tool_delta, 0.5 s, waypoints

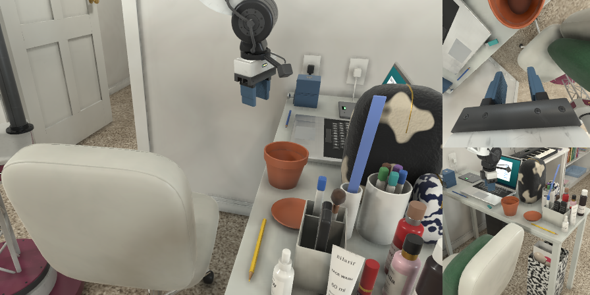R 90 272 814, 7 99 9, -70 11 -70, 40. Camera 468, 1 45 89, 100 -1 0

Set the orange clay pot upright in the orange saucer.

R633576562512497472500
